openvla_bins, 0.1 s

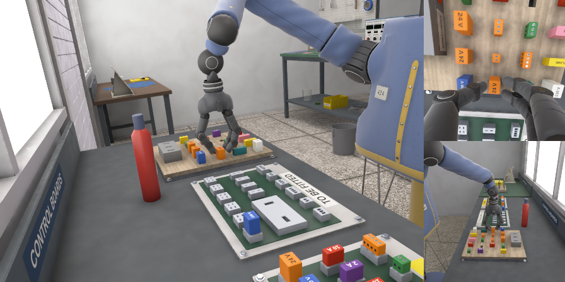R 24 16 1047, 11 95 30, 95 -19 27, 28, tips 0 -26 176, 15 25 178, -15 25 178. Base. Camera 1330, -11 -95 -30

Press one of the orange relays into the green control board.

129 129 128 128 128 128 48 128 128 128 128 128 128 128 128 128 128 128 128
